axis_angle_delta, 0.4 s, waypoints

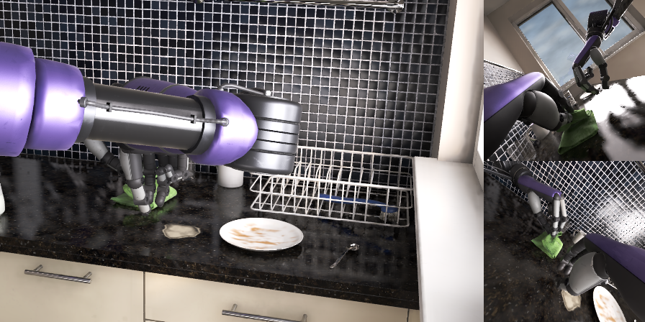R 625 251 65, 13 11 -98, 76 63 17, 23, tips 26 57 218, 41 106 219, 11 106 219, -17 70 115, -37 68 104. L 676 447 82, 41 -58 -70, -41 57 -71, 0, tips 26 -67 218, 43 -89 220, 12 -90 220, -18 -76 98, -39 -73 89. Camera -12 -1170 614, 52 81 -27, 85 -53 4

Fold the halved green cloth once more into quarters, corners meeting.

right position: 0.0 0.0 0.0; rotation: 0.80 -0.60 -0.06 0.1; gripper: 2.3; thumb: 0.0 -0.1 0.0; index: 0.0 0.1 0.0; middle: 0.0 0.0 0.0; ring: 0.0 0.1 -0.1; little: 0.0 0.0 0.0
left position: -0.6 0.6 -2.1; rotation: 0.86 0.51 0.00 6.3; thumb: 0.3 -2.3 -0.8; index: -0.4 1.2 -0.5; middle: -0.1 1.2 -0.6; ring: 0.0 -0.1 0.0; little: 0.1 0.0 0.0
